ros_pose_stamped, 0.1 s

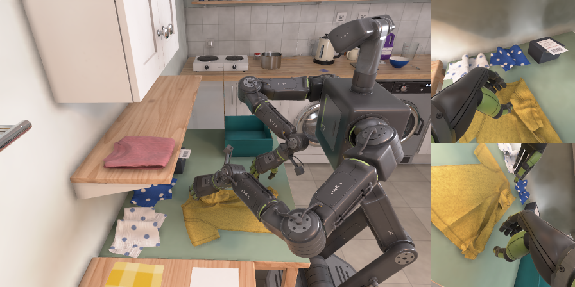R 303 -40 908, 1 -37 -93, 98 17 -6, 36, tips 15 21 124, 21 72 126, 4 71 125, -12 73 122, -27 76 109. L 528 48 921, -3 -52 -85, -100 4 1, 39, tips 15 -21 124, 21 -74 125, 4 -75 125, -12 -74 122, -27 -76 109. Base. Camera 439 893 1625, 5 -86 -51, -100 -4 -3
right_pose: {position: {x: 0.3031, y: -0.0400, z: 0.9081}, orientation: {x: 0.630, y: 0.753, z: -0.143, w: 0.126}}
right_gripper: {position: 0.0360}
right_thumb: {thumb_x: 0.0151, thumb_y: 0.0206, thumb_z: 0.1245}
right_index: {index_x: 0.0208, index_y: 0.0722, index_z: 0.1256}
right_middle: {middle_x: 0.0040, middle_y: 0.0709, middle_z: 0.1250}
right_ring: {ring_x: -0.0123, ring_y: 0.0734, ring_z: 0.1216}
right_little: {little_x: -0.0275, little_y: 0.0756, little_z: 0.1093}
left_pose: {position: {x: 0.5276, y: 0.0477, z: 0.9214}, orientation: {x: 0.667, y: -0.694, z: 0.186, w: 0.198}}
left_gripper: {position: 0.0391}
left_thumb: {thumb_x: 0.0153, thumb_y: -0.0205, thumb_z: 0.1244}
left_index: {index_x: 0.0208, index_y: -0.0740, index_z: 0.1251}
left_middle: {middle_x: 0.0037, middle_y: -0.0752, middle_z: 0.1251}
left_ring: {ring_x: -0.0124, ring_y: -0.0743, ring_z: 0.1220}
left_little: {little_x: -0.0272, little_y: -0.0762, little_z: 0.1093}
base: {forward: 0.0000, left: 0.0000, turn_left: 0.000}

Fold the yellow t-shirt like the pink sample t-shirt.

right_pose: {position: {x: 0.3005, y: -0.0412, z: 0.9064}, orientation: {x: 0.586, y: 0.791, z: -0.134, w: 0.110}}
right_gripper: {position: 0.0284}
right_thumb: {thumb_x: 0.0151, thumb_y: 0.0250, thumb_z: 0.1245}
right_index: {index_x: 0.0208, index_y: 0.0669, index_z: 0.1256}
right_middle: {middle_x: 0.0040, middle_y: 0.0681, middle_z: 0.1250}
right_ring: {ring_x: -0.0123, ring_y: 0.0685, ring_z: 0.1216}
right_little: {little_x: -0.0275, little_y: 0.0712, little_z: 0.1093}
left_pose: {position: {x: 0.5204, y: 0.0400, z: 0.9197}, orientation: {x: 0.615, y: -0.750, z: 0.174, w: 0.169}}
left_gripper: {position: 0.0307}
left_thumb: {thumb_x: 0.0154, thumb_y: -0.0281, thumb_z: 0.1228}
left_index: {index_x: 0.0208, index_y: -0.0697, index_z: 0.1250}
left_middle: {middle_x: 0.0037, middle_y: -0.0721, middle_z: 0.1250}
left_ring: {ring_x: -0.0124, ring_y: -0.0738, ring_z: 0.1220}
left_little: {little_x: -0.0273, little_y: -0.0759, little_z: 0.1093}
base: {forward: 0.0001, left: -0.0002, turn_left: 0.000}
